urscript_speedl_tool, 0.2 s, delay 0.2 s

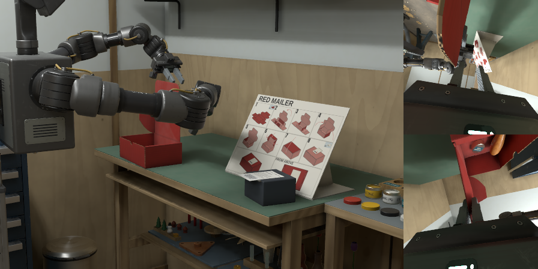R -96 354 2215, -51 34 79, -84 0 -55, 7. L -94 231 2291, 45 57 -69, 84 0 54, 30. Base. Camera 530, 0 19 98, 100 0 0

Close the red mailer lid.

speedl(in_tool([0.000, 0.000, 0.000, 0.00, 0.00, 0.00]), a=5) # right
rq_move(255) # right
speedl(in_tool([0.007, -0.077, 0.016, -0.01, 0.15, 0.01]), a=5) # left
rq_move(177) # left
set_base([0.000, 0.000, 0.00])
